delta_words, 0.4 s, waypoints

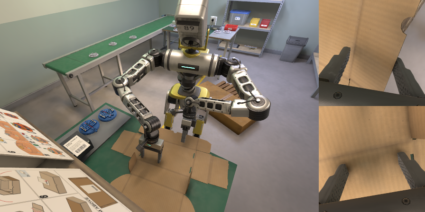R -61 714 420, -8 98 -20, -94 0 35, 79. L 122 703 537, -15 91 -40, 32 42 85, 67. Base. Camera 730, -2 66 75, 100 3 0

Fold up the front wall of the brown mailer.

R down 16 tipaway 1 open 1 L left 10 up 42 near 28 tipaway 0 close 3 B500500500
